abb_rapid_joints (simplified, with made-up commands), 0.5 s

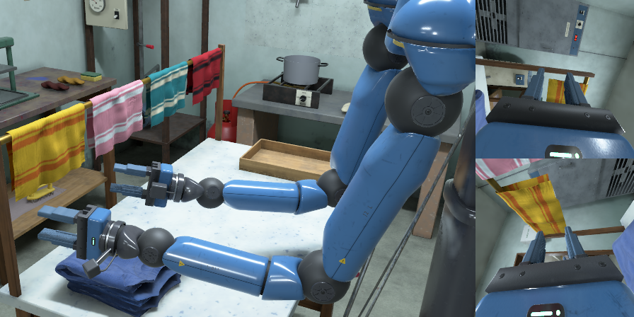R joints -18 7 90 29 5 -117, 672 -33 223, 95 26 20, 18 10 -98, 40. L joints -2 12 86 -10 -3 -81, 735 190 221, 99 -3 9, -10 -1 100, 41. Torso joints 670. Base. Camera 267 1033 759, 11 -91 -39, -99 -14 5
T_ROB_R: MoveAbsJ [-18.1,7.0,89.7,29.1,5.2,-117.0], v10, fine, tool0;
T_ROB_R: g_MoveTo 39.9;
T_ROB_L: MoveAbsJ [-2.5,12.4,86.3,-9.7,-3.3,-80.9], v10, fine, tool0;
T_ROB_L: g_MoveTo 40.9;
Set_torso [670.5];
Set_base [0.0,0.0,0.0];

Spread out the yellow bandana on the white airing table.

T_ROB_R: MoveAbsJ [-20.4,10.1,81.9,40.0,20.6,-131.1], v100, fine, tool0;
T_ROB_L: MoveAbsJ [-3.4,15.2,77.6,-13.3,10.2,-76.7], v80, fine, tool0;
Set_base [-0.2,0.0,0.0];
